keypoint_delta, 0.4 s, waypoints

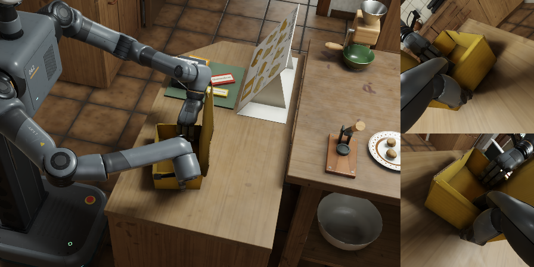R 0 1358 1085, 4 100 -3, 0 3 100, 30, tips 17 34 124, 27 81 125, 6 81 125, -15 79 121. L 3 1357 1321, 4 100 -3, 30 2 95, 8, tips 18 -47 121, 26 -75 127, 6 -67 128, -14 -65 122. Base. Camera 2179, 3 72 70, 100 -4 0

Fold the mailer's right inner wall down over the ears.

R500504499499501529499500469t505537481i498476495m500486497r500492499 L501502500497501496500501504t500498499i500500500m500502500r500500500 B500500500
